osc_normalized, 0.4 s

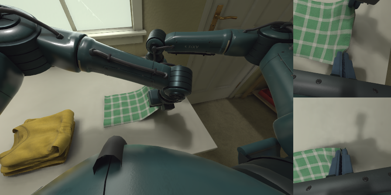R 504 -143 863, 17 0 -99, -1 -100 0, 3. L 371 -138 865, 43 -1 -90, -2 -100 0, 3. Base. Head -14 48. Camera 105 -19 1224, 64 -16 -75, -24 -97 0

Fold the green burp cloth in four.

[-0.016, 0.075, 0.108, -0.050, 0.006, 0.002, 0.96, -0.002, 0.068, 0.123, -0.041, 0.006, -0.001, 0.99, 0.000, 0.000, 0.000, 0.000, 0.000]
